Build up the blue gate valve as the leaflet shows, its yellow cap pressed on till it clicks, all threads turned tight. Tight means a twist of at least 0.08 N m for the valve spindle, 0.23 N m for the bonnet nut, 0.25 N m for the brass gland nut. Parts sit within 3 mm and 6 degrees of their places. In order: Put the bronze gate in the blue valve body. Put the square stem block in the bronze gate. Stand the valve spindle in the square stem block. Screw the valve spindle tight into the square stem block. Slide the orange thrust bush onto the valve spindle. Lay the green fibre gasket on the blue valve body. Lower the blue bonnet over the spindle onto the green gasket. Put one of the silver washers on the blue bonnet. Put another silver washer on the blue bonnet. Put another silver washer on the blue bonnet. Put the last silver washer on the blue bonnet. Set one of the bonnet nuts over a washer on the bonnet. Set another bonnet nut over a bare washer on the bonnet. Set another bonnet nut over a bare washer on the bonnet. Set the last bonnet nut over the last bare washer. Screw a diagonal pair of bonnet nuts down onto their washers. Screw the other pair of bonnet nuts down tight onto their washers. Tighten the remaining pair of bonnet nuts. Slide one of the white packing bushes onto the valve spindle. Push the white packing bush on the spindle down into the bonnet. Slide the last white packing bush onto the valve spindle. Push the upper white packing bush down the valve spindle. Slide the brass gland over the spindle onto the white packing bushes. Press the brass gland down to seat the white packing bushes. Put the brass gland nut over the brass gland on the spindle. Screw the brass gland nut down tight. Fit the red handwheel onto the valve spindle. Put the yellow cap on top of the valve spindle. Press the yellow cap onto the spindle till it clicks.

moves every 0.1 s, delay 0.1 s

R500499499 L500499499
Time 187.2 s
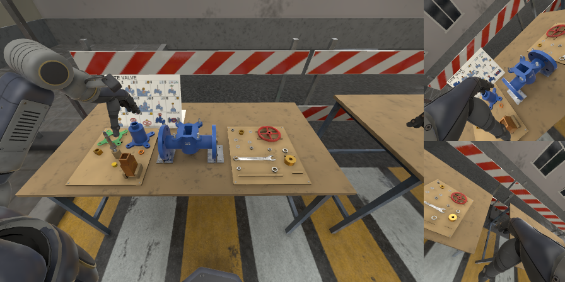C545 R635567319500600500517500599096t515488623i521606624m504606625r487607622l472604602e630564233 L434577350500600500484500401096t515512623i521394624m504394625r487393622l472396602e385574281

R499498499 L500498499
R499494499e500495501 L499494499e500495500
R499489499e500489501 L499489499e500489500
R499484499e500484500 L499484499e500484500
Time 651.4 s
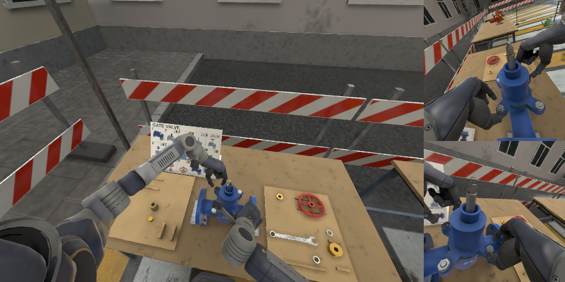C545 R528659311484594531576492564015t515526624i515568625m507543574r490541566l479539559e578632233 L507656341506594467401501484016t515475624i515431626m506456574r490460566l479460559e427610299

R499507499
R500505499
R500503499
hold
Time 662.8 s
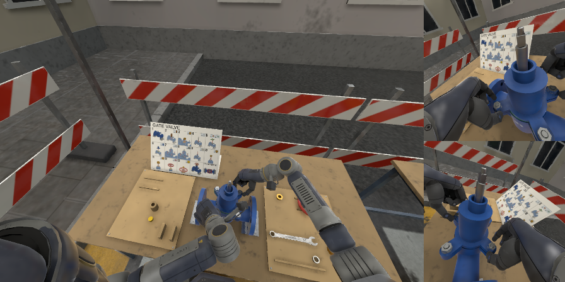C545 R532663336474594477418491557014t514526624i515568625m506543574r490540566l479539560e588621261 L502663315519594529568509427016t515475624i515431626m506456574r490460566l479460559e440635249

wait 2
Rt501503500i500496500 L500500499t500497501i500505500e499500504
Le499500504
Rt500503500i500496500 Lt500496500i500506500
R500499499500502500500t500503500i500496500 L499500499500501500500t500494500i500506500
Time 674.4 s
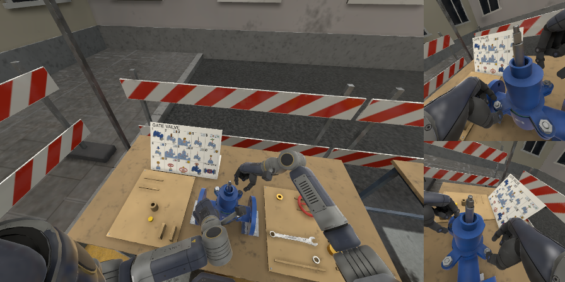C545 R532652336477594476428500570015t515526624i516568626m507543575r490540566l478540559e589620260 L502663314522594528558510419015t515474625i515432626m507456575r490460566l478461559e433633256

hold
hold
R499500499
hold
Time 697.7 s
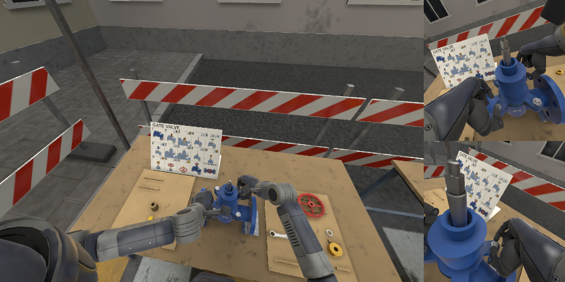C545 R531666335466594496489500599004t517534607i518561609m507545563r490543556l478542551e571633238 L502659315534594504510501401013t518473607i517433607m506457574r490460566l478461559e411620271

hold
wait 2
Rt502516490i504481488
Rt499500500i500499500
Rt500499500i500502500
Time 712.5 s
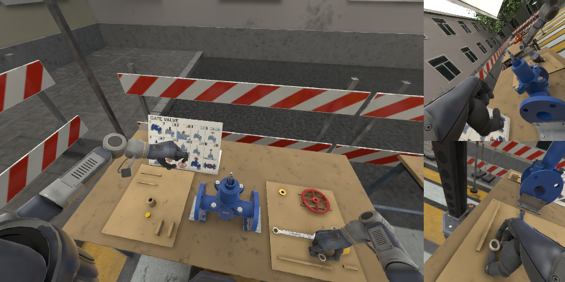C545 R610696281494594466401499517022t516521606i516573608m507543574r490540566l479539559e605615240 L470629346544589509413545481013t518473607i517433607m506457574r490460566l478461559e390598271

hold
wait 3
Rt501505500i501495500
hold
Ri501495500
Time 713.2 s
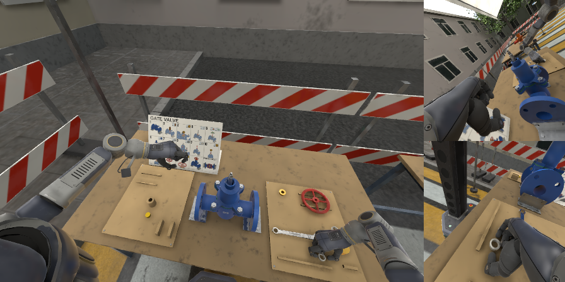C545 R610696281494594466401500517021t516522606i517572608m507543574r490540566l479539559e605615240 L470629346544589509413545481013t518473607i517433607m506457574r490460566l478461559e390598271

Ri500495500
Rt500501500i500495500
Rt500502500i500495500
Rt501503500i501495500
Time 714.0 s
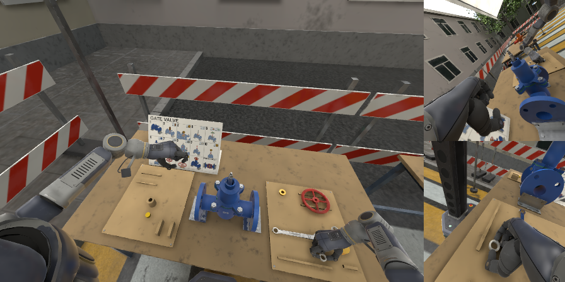C545 R610696281494594466401500517012t517526606i518563608m507543574r490540565l479539559e605615240 L470629346544589509413545481013t518473607i517433607m506457574r490460566l478461559e390598271

Rm500500497r500500497l501501497
R499499499m500500497r500500497l500500498
R499497499m500500497l500500498
R500495499m500500497r500500497l500501498
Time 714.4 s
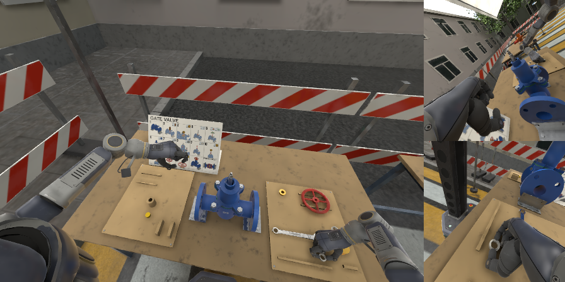C545 R610696281494594466401500517011t518528606i518564608m507543569r490540561l479540555e605615240 L470629346544589509413545481013t518473607i517433607m506457574r490460566l478461559e390598271

R500492499
R500488499m500500497r500501498
R500484499
R500483499
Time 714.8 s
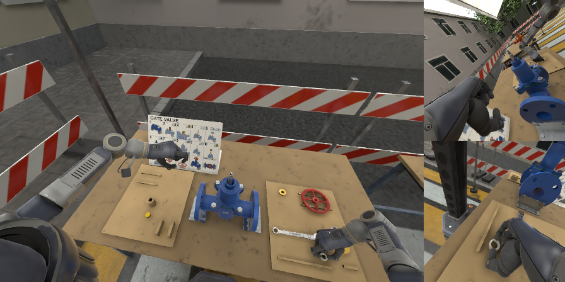C545 R610693280494594466401500517011t518528606i518564608m507543566r490541558l479540553e605615238 L470629346544589509413545481013t518473607i517433607m506457574r490460566l478461559e390598271

R500485499m500501499r499501499l500501499
R499489499
hold
hold
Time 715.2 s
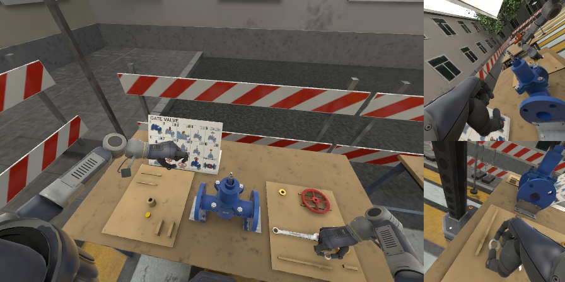C545 R610687280494594466401500517011t518528606i518564608m507544564r490542558l478541552e606615235 L470629346544589509413545481013t518473607i517433607m506457574r490460566l478461559e390598271

hold
R500499500
hold
hold
hold
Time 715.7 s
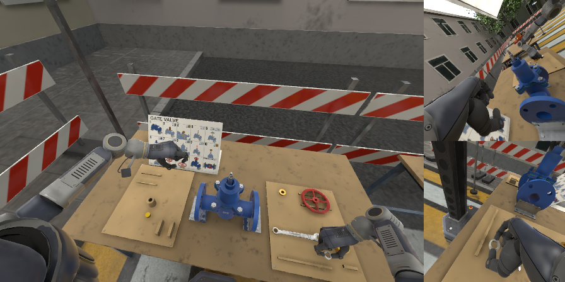C545 R610686281494594466401500517011t518528606i518564608m507544564r490542557l478541552e606615235 L470629346544589509413545481013t518473607i517433607m506457574r490460566l478461559e390598271

R493492502501501500500
R486483506501502500500e499501492
R478474509500502500500e498502491
R472467511499503500500e496504493
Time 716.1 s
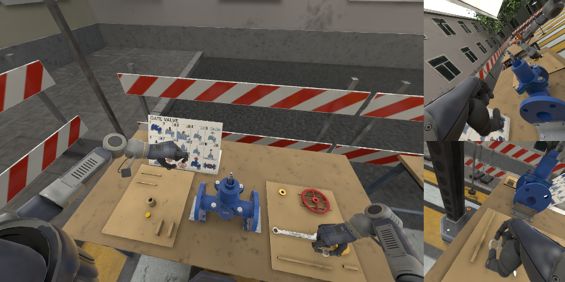C545 R606681283494594467402500519011t518528607i518564608m507544564r490542557l478541552e605616233 L470629346544589509413545481013t518473607i517433607m506457574r490460566l478461559e390598271

R469464513500504500500e496504495
R469462514500504500500e504496497
R468461514500503500500e513488499
R468461514500503501500e513488503 L500499499
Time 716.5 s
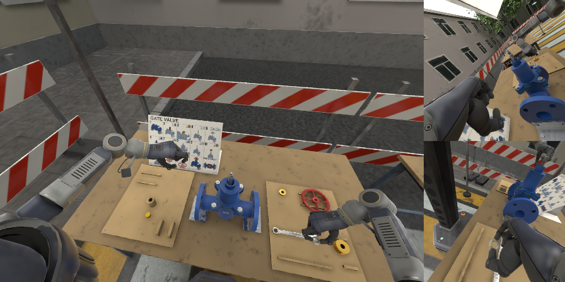C545 R593665289493594467403501523011t518528607i518564608m507544564r490542557l478541552e605616230 L470629346544589509413545481013t518473607i517433607m506457574r490460566l478461559e390598271

R468462514500504501500e512488507
R468463515500504501500e510489510
R467463514500504501500e506493514
R466463515500504500500
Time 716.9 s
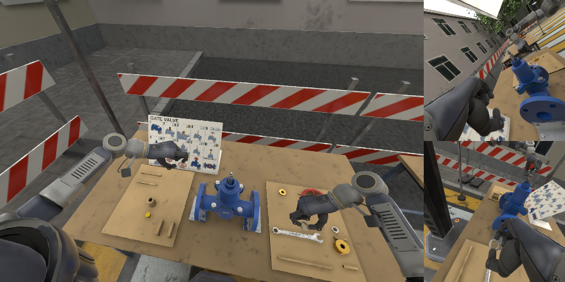C545 R578648296490594468404500528011t518528607i518564608m507544564r490542557l478541552e610611232 L470629346544589509413545481013t518473607i517433607m506457574r490460566l478461559e390598271

R465465515500504500500
R464467516500504501500
R463469517500505501500
R462470517500505500500e501489530
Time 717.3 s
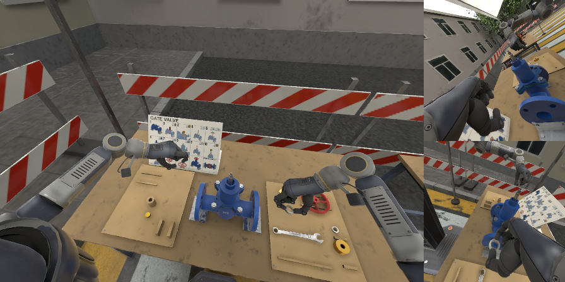C545 R562632304488594468406500534011t518528607i518564608m507544564r490542557l478541552e611608242 L470628346544589509413545481013t518473607i517433607m506457574r490460566l478461559e390598271

R461471517500504500500e500487532
R460473517500504501500e497487534
R459475518500505501500
R459475519501505500500e487491536
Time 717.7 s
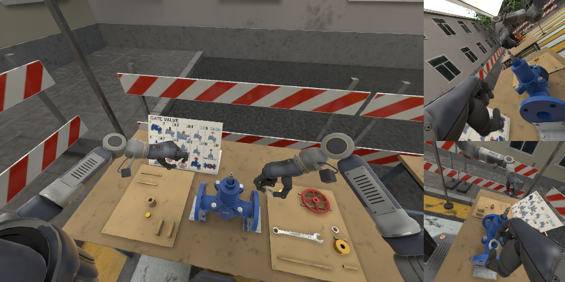C545 R544620312486594468408500540011t518528607i518564608m507544564r490542557l478541552e611603256 L470629346544589509413545481013t518473607i517433607m506457574r490460566l478461559e390598271

R459476518501505500500
R459477518500505501500
R463480517500504500500
R468485514500504500500
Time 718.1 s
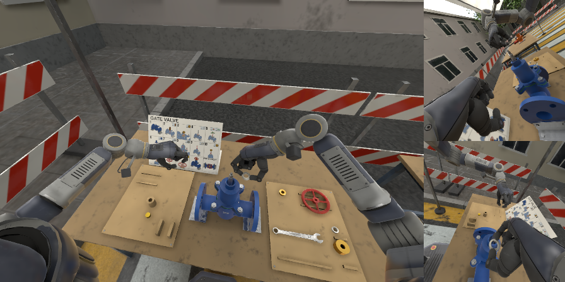C545 R526610320484594470412500547011t518528607i518564608m507544564r490542557l478541552e605598272 L470629346544589509413545481013t518473607i517433607m506457574r490460566l478461559e390598270

R478499509
R488512504501502501500
R495512501
R500507499
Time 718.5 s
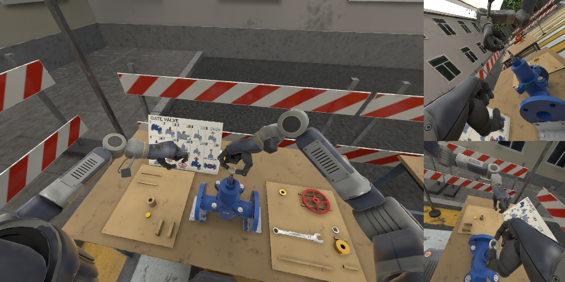C545 R517611324483594470413500550011t518528607i518564608m507544564r490542557l478541552e599596279 L470629346544589509413545481013t518473607i517433607m506457574r490460566l478461559e390598270

hold
hold
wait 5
R501500499
R502500499
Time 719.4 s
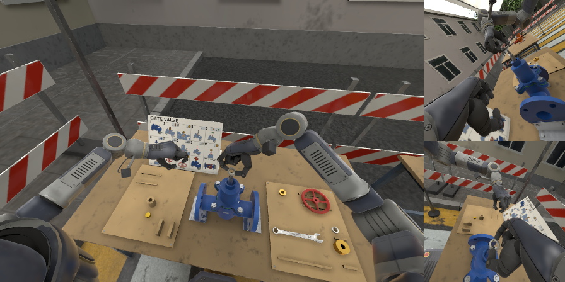C545 R517612325483594471413500550011t518528607i518564608m507544564r490542557l478541552e599597279 L470629346544589509413545481013t518473607i517433607m506457574r490460566l478461559e390598270

hold
hold
R500499498
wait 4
R501505500e502499500
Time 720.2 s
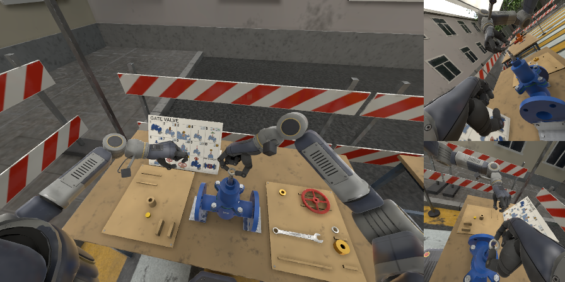C545 R517612324483594471413500550011t518528607i518564608m507544564r490542557l478541552e599597279 L470629346544589509413545481013t518473607i517433607m506457574r490460566l478461559e390598270

R501511500
R501512499
R500511499
R501509499
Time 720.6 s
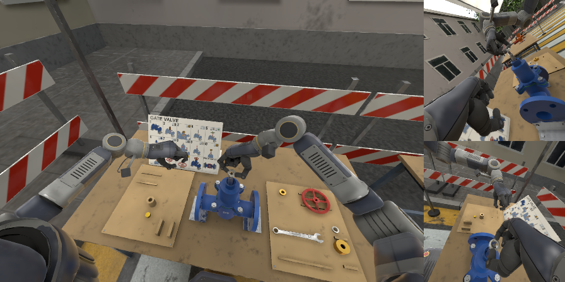C545 R517615325483594471413500550011t518528607i518564608m507544564r490542557l478541552e600598278 L470628346544589509413545481013t518473607i517433607m506457574r490460566l478461559e390598270

R501507499
R501505499
R500504499
R500503499
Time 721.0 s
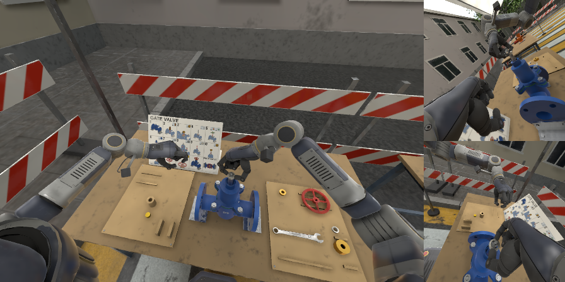C545 R517619325483594471413500550011t518528607i518564608m507544564r490542557l478541552e599600276 L470628346544589509413545481013t518473607i517433607m506457574r490460566l478461559e390598270

R500504499
R501507498
R501509498
R501510499
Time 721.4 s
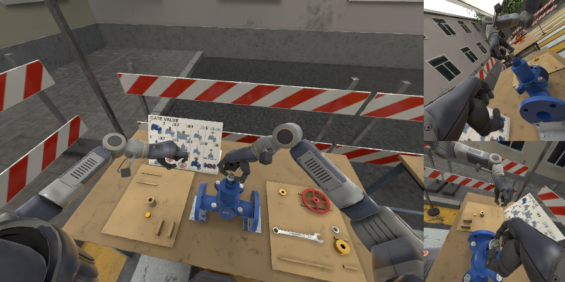C545 R517621325483594471413500550011t518528607i518564608m507544564r490542557l478541552e599601275 L470628346544589509413545481013t518473607i517433607m506457574r490460566l478461559e390598270

R501510499
R501508499
R501505499
hold
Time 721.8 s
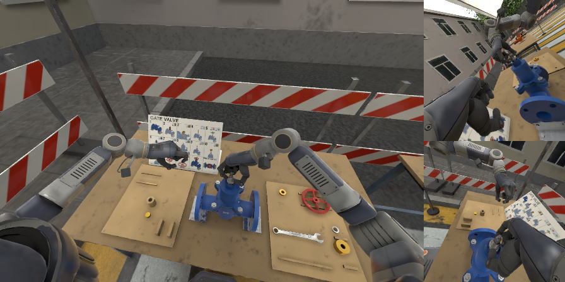C545 R517626325483594471413500550011t518528606i518564608m507544564r490542557l478541552e598604274 L470628346544589509413545481013t518473607i517433607m506457574r490460566l478461559e390598270

hold
R501500499
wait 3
R501501499
R501502499
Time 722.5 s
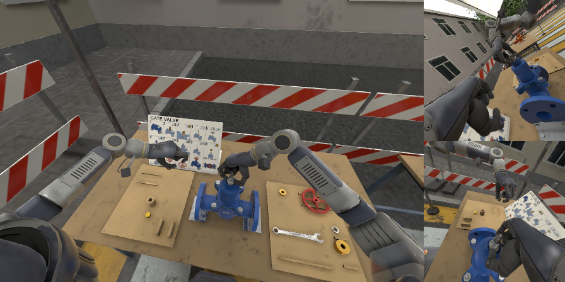C545 R518626325483594471413500550011t518528606i518564608m507544564r490542557l478541552e598604274 L470628346544589509413545481013t518473607i517433607m506457574r490460566l478461559e390598271

R501502499
R501501499
R501501499
hold
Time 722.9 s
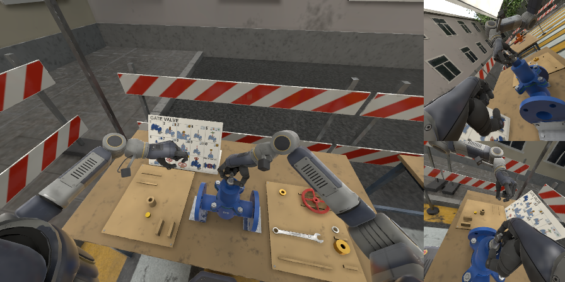C545 R518627325483594471413500550011t518528606i518564608m507544564r490542557l478541552e598604273 L470628346544589509413545481013t518473607i517433607m506457574r490460566l478461559e390598271

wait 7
Rt499501499i500497499
Rt499500500i500499500
Rt500498500i500502500
Rt500497500i500503500
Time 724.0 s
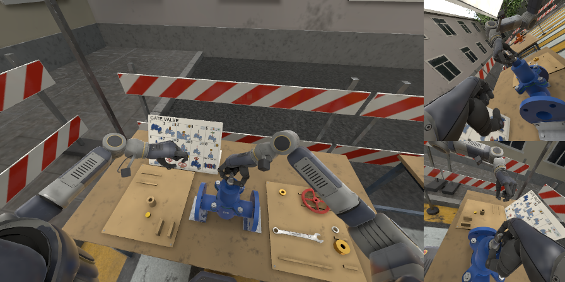C545 R518627325483594471413500550011t518528606i518565608m507544564r490542557l478541552e598604273 L470628346544589509413545481013t518473607i517433607m506457574r490460566l478461559e390598271

R501501499t500496500i500504500
Rt499492502i499509500m500499503r500500502l500499502
Rt498490502i498510500m500499506l500498503
Rt498491501i498509500m500500506r500499506l501498503
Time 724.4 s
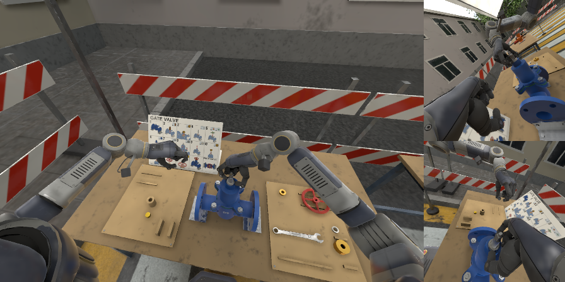C545 R518628325483594471413499550020t518523607i517571608m507544566r490542558l478541553e598604273 L470628346544589509413545481013t518473607i517433607m506457574r490460566l478461559e390598271

Rt499497499i499503500m500500506l501498503
Rt500502499i500499500r500499505l501499503
R501494500t500503499m500500503
R502486502i500498500r500500502l500500502
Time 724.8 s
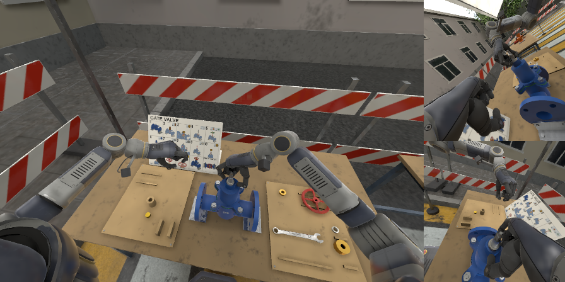C545 R518628325483594471413500550027t516518607i516576608m507543573r490540564l479538557e598605273 L470628346544589509413545481013t518473607i517433607m506457574r490460566l478461559e390598270

R504479505e503485510
R506472507r500500501l500500501
R506471508l500501501
R504476506
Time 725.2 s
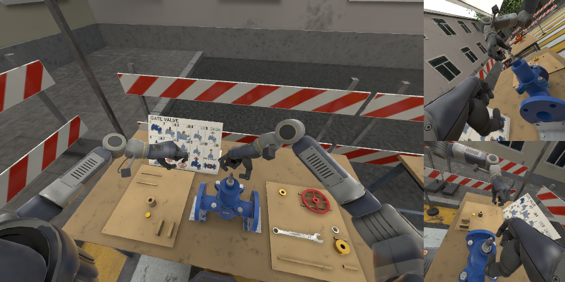C545 R520618328483594471413499550025t516519606i516575608m507544574r490540566l478538559e599599277 L470629346544589509413545481013t518473607i517433607m506457574r490460566l478461559e390598270

R503483504
R502491501
R501496499
R501498499
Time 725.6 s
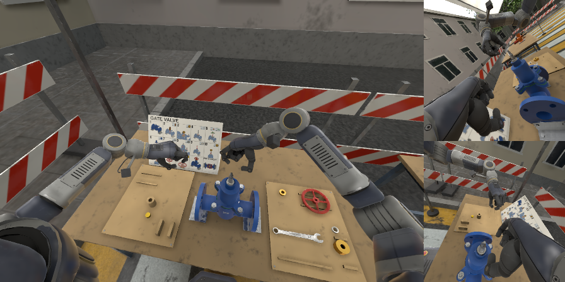C545 R521612330483594471413500550025t516519606i516574608m507544574r490540566l478539559e599595280 L470629346544589509413545481013t518473607i517433607m506457574r490460566l478461559e390598270

hold
hold
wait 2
R499501498500494500500t501504500i501496500
R498502498500488500500
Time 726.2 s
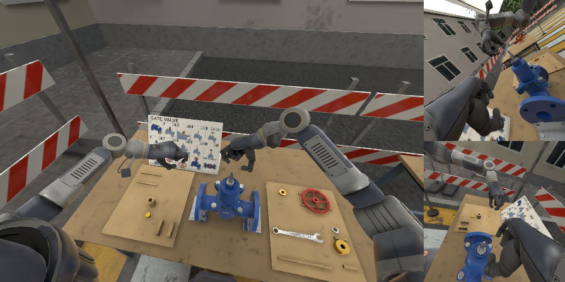C545 R521612330483594471413500549025t516519606i516574608m507544574r490540566l478539559e599595280 L470629346544589509413545481013t518473607i517433607m506457574r490460566l478461559e390598270

R497504498500481500500
R495505497500476500500t500499500
R494505496500474500500t500501500i500497499m500500498r500500498l501500498e483488519
R495505496500474500500t500499500i500499500m500500501r500499500l501500500e482487519
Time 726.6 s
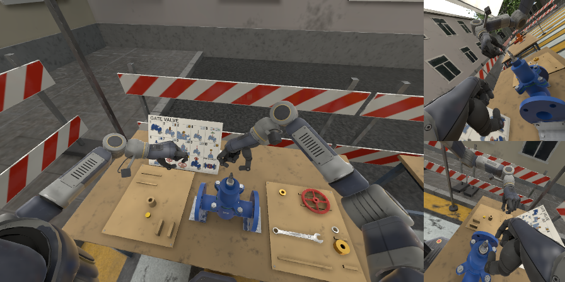C545 R519614329493594467402500520020t517522606i517570608m507544574r490540566l478539559e594593286 L470629346544589509413545481013t518473607i517433607m506457574r490460566l478461559e390598270

R497505496500478500500t500502499i500497499m499500500r500500499l501500500e482490516
R497506496500483500500t500501500i500501500m499500501r500500501l500500501
R499510494501489500500
R501515492501495499500
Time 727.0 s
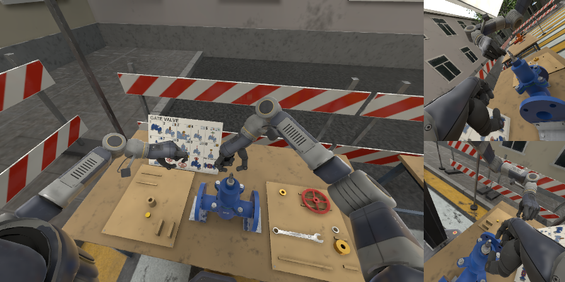C545 R518616328503594466401500489017t517524606i517569607m506544574r490540566l479539559e587588292 L470628346544589509413545481013t518473607i517433607m506457574r490460566l478461559e390598270

R502519492
R502519492500500500500
R502514494
R501507496
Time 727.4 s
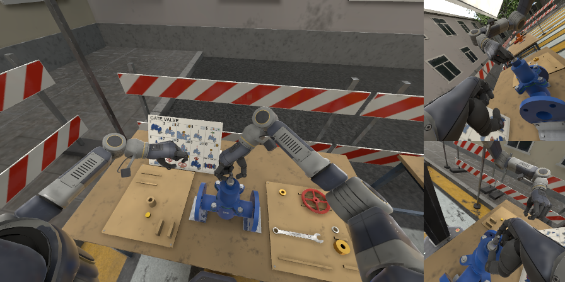C545 R518624325505594466401500486018t517524606i517570607m506544574r490540566l479539559e587592290 L470628346544589509413545481013t518473607i517433607m506457574r490460566l478461559e390598270

R500504498
R501505498
R501504498
R501502499
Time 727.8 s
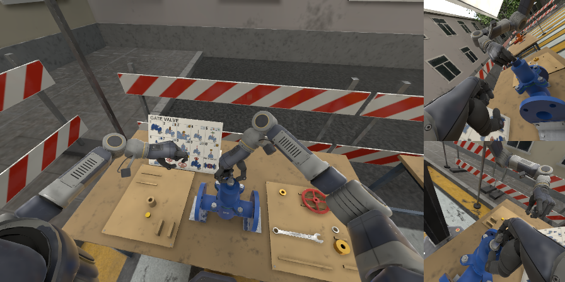C545 R518627324505594466401500486018t517524606i517570607m506544574r490540566l479539559e587594289 L470628346544589509413545481013t518473607i517433607m506457574r490460566l478461559e390598270

R501501499
hold
R500500499
hold
hold
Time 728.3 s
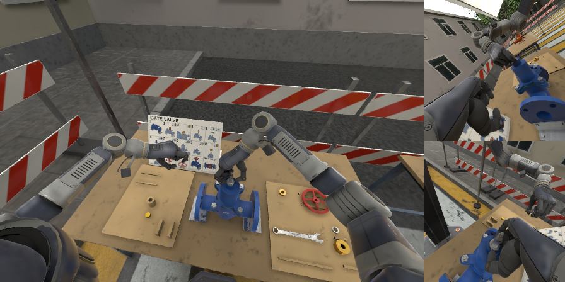C545 R518628325505594466401500486018t517524606i517570608m506544574r490540566l479539559e587595289 L470628346544589509413545481013t518473607i517433607m506457574r490460566l478461559e390598270

Ri500500501
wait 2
Ri500495500
hold
Ri500495500
Rt500502500i500499500
Rt500504499i500498499m501500498r500500498l500500498
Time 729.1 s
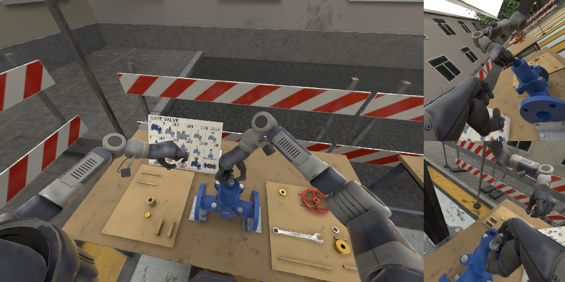C545 R518628325505594466401500486016t517524606i517566608m506544574r490540566l479539559e587595289 L470628346544589509413545481013t518473607i517433607m506457574r490460566l478461559e390598270

Rt500505499m501500497r500500497
Rt500505498i500496498m500500497l501500497
Rm500500497r500500497
Rm500500497r500500497l501501498
Rm500500497r500500497l500500498
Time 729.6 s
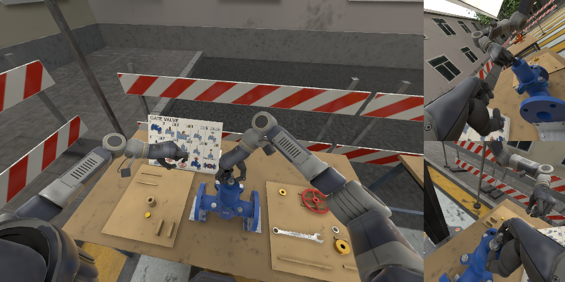C545 R518628325505594466401500486015t517525607i517566608m506544570r490540563l479539556e587595289 L470628346544589509413545481013t518473607i517433607m506457574r490460566l478461559e390598270

Rm500500497r500500497l500500498
Rm500500497r500501497l500500498
Ri501496499l500501498
Rm500501498
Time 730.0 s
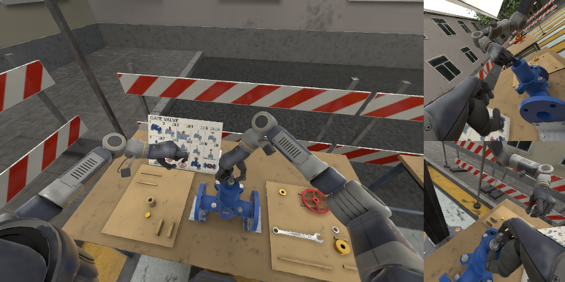C545 R518628325505594466401501486015t517525607i517566608m506544566r490540559l479540554e587595289 L470628346544589509413545481013t518473607i517433607m506457574r490460566l478461559e390598270

Rr500501499l500501499
hold
Rr500501499
Rt500502499i500498499
R500499498t499500500i500499500r500499500
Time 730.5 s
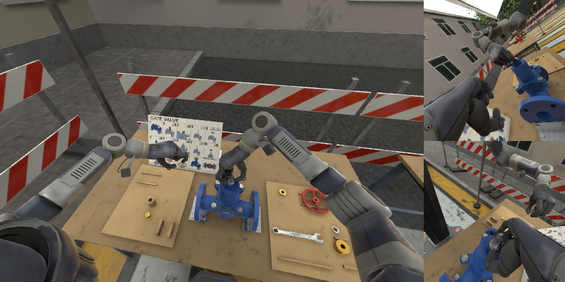C545 R518628325505594466401500486015t517525607i518566608m506545564r490542557l478541552e587595289 L470628346544589509413545481013t518473607i517433607m506457574r490460566l478461559e390598270

Rt500498500i500502500
Rt500497500i500503500
Rt500496500i500504500
Rt500498500
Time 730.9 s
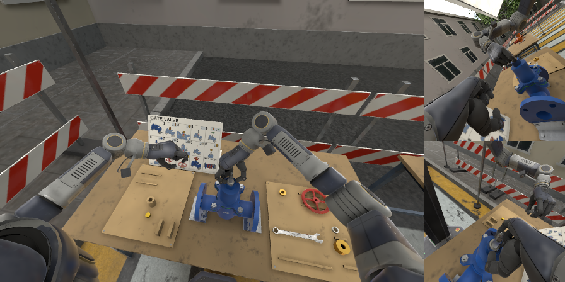C545 R518627324505594466401500486019t517523607i518569608m506545564r490541558l478541552e587595289 L470628346544589509413545481013t518473607i517433607m506457574r490460566l478461559e390598270

Ri500502500m500499504r500500502l500500502
Ri499501500m500499507r500501505l501497503
Ri499501500m500499507l501497503
Rr500500503l501498503
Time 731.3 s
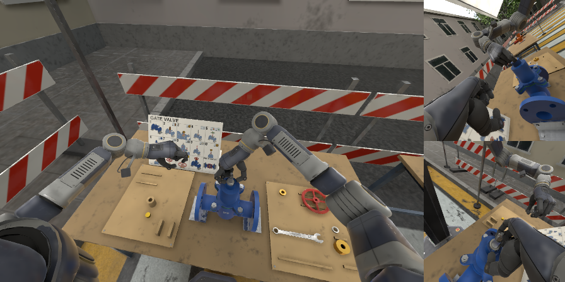C545 R518627324505594466401500486021t517522607i517571608m506543570r490541561l479539555e587595289 L470628346544589509413545481013t518473607i517433607m506457574r490460566l478461559e390598270

R501499499r500500502
R501497499r500499501
R501495499500502500500r500499501l500501501
R501495499500507500500m500500501r500499502e507499496
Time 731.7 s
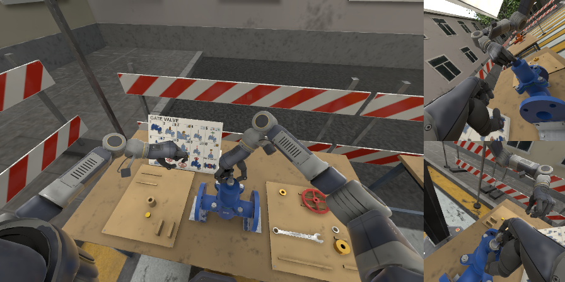C545 R518627325505594466401500487021t517522607i517571608m506543572r490541563l479538557e587594289 L470628346544589509413545481013t518473607i517433607m506457574r490460566l478461559e390598270

R501495499500514500500m500500502l500500501e512503491
R502494500500520501500l500500502e514507487
R502493501500523501500r500500501
R502493500500524500500
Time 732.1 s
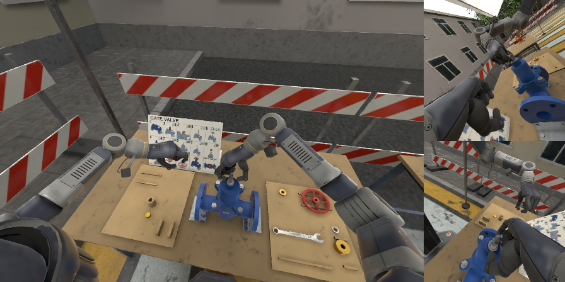C545 R518624325496594466401500511021t517522607i517571608m506543574r490540565l479539559e592596285 L470629346544589509413545481013t518473607i517433607m506457574r490460566l478461559e390598270

R502494500500521500500
R501495500500516500500
R501496500500511500500
R501498499500506500500
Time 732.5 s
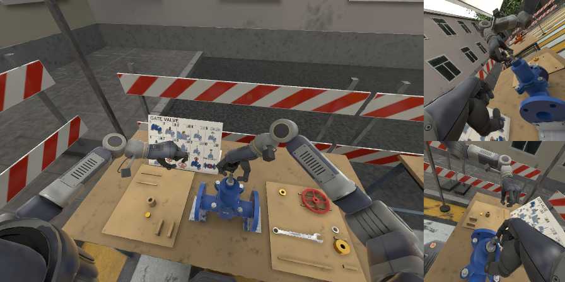C545 R518622326487594468408500539021t517522607i517571608m506543574r490540566l479539559e597600279 L470629346544589509413545481013t518473607i517433607m506457574r490460566l478461559e390598270

hold
hold
hold
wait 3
R500500499501495500500t500502499i501498499
